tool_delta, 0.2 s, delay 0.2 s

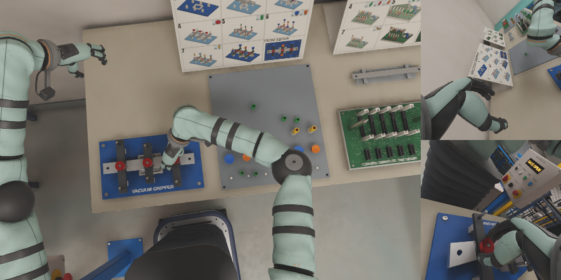R -115 982 108, 0 100 0, -64 0 -77, 29, tips 13 18 104, 20 60 105, 5 59 105. L -299 746 312, 0 100 0, -79 0 -62, 50, tips 13 -8 105, 20 -71 106, 5 -71 106. Base. Camera 1042, 0 99 17, 100 0 0

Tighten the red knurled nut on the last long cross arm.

R498502500499500447502t500500500i500500500m500501500 L499501500t500500500i500499500m500499500
